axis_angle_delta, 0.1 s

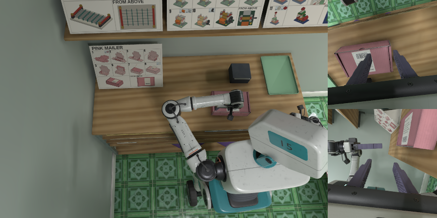R 307 -177 957, 26 96 -4, -1 -4 -100, 60. L 389 47 966, 17 -3 -98, 15 99 0, 60. Base. Camera -40 438 2203, 35 -5 -93, -13 -99 0

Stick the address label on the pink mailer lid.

right position: 0.0 0.0 0.0; rotation: -0.28 -0.80 0.53 0.1
left position: -0.6 1.9 1.5; rotation: 0.60 0.80 -0.05 0.5
base: 0.0 0.0 0.0
